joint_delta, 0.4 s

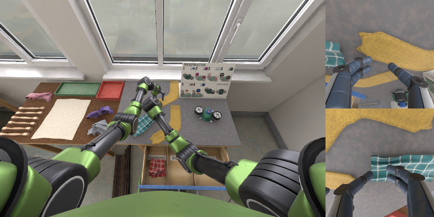R joints -37 18 87 -34 -89 -104, 540 64 833, 4 15 -99, -77 64 6, 29, tips 0 -23 145, 12 23 146, -12 23 146. L joints -9 39 46 41 -63 143, 682 22 811, -23 -27 -93, 75 -67 1, 36, tips 0 27 145, 12 -26 147, -12 -26 147. Torso joints 609. Base. Head 0 57. Camera 105 1 1601, 54 0 -84, 0 -100 0

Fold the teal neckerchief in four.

R498492490498515501493t500501500i500498501m500498501 L505431630451448506501t500501500i500500500m500499500 B500500500
